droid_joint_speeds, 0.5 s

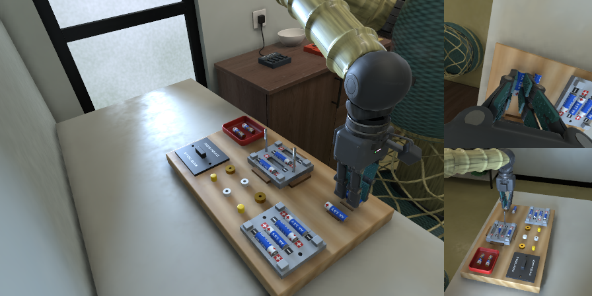R joints 117 -3 71 87 -61 -73 -20, 647 292 75, 0 0 -100, 98 19 0, 13. Torso joints 479. Camera 982 591 504, -22 -77 -60, -93 35 -11

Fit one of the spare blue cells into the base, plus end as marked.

[0.13, 0.23, 0.09, 0.09, 0.08, -0.16, -0.10, 0.92, -0.002]
